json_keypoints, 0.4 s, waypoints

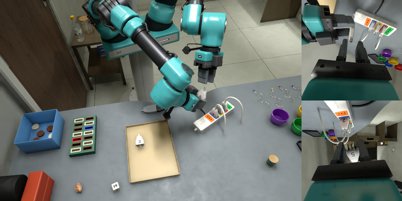R 778 35 148, -12 73 -67, -97 -24 -9, 35. L 748 75 223, 43 -27 -86, -19 91 -38, 24. Camera 1240 -261 799, -63 15 -76, 32 94 -8
{"right": {"points": [791.6, -53.1, 228.9, 804.2, 41.2, 150.7, 751.1, 28.2, 145.8]}, "left": {"points": [697.2, 107.4, 326.9, 744.0, 95.3, 214.8, 752.6, 55.1, 231.6]}}

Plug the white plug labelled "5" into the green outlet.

{"right": {"points": [791.6, -53.2, 228.9, 787.3, 36.9, 149.2, 768.0, 32.2, 147.4]}, "left": {"points": [714.5, 93.7, 286.6, 762.3, 81.7, 174.9, 771.1, 41.6, 191.9]}}
